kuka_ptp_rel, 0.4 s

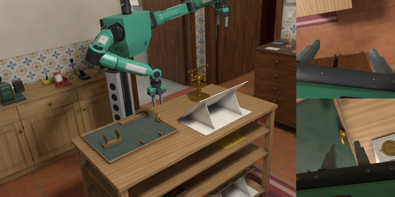R joints 83 63 -112 110 -104 64 -99, 494 -353 130, 0 0 -100, 50 87 1, 38. L joints 107 57 -91 85 -82 104 -101, 623 418 484, 0 0 -100, -77 64 0, 110. Torso joints 754. Base. Camera 1443 -1739 902, -54 74 -40, 83 55 -10

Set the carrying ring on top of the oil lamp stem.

R: PTP_REL {A1 -2.27, A2 -0.21, A3 -0.67, A4 -2.19, A5 -1.01, A6 -2.68, A7 -4.09}
L: PTP_REL {A1 0.04, A2 0.05, A3 0.02, A4 0.13, A5 0.01, A6 0.03, A7 0.08}
